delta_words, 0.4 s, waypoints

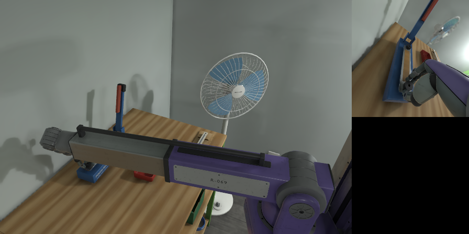R -337 779 796, 0 100 0, 68 0 73, 21, tips 15 28 122, 23 64 123, 7 64 123, -9 31 78, -18 32 70. Base. Camera 860, 2 56 83, 100 -4 0

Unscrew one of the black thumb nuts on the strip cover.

R right 0 ccw 37 close 19t502524491i498488497m499489495r501499496l502499496 B501500500
